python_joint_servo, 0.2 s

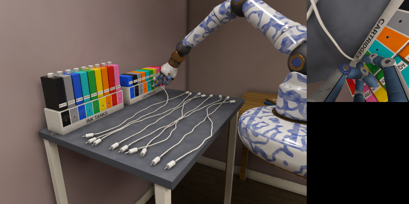R joints 35 51 25 82 -14 18 -15, 719 -171 54, 57 3 -82, 82 4 57, 25, tips 0 29 102, 11 14 145, -11 12 144. Torso joints 536. Base. Camera 36 803 352, 57 -76 -31, -81 -59 -4
arm.servo_j([0.607, 0.894, 0.436, 1.428, -0.239, 0.315, -0.262])
arm.gripper.move(0.025)
arm.move_thumb(0.000, 0.029, 0.102)
arm.move_index(0.011, 0.014, 0.145)
arm.move_middle(-0.011, 0.012, 0.144)
torso.move(0.536)
base.move(0.000, 0.000, 0.000)

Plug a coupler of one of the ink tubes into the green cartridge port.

arm.servo_j([0.607, 0.894, 0.437, 1.426, -0.239, 0.313, -0.263])
arm.gripper.move(0.037)
arm.move_thumb(0.000, 0.027, 0.100)
arm.move_index(0.019, 0.017, 0.146)
arm.move_middle(-0.021, 0.018, 0.146)
